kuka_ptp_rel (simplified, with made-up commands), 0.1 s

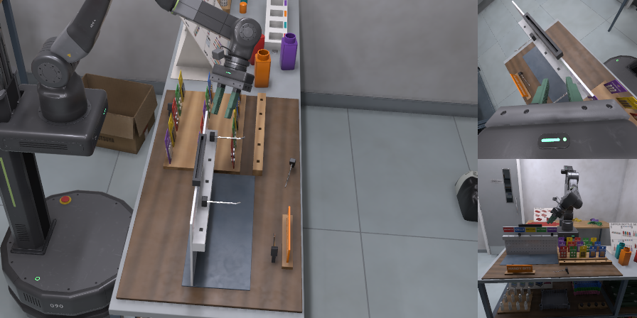R joints 3 41 73 -37 82 132, 578 -217 307, -23 -58 -78, -84 52 -15, 34. Torso joints 502. Base. Camera 651 -1558 1375, -1 73 -68, 100 5 4

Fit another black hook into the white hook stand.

PTP_REL {A1 -2.73, A2 -2.25, A3 4.91, A4 -1.72, A5 -3.01, A6 -4.20}
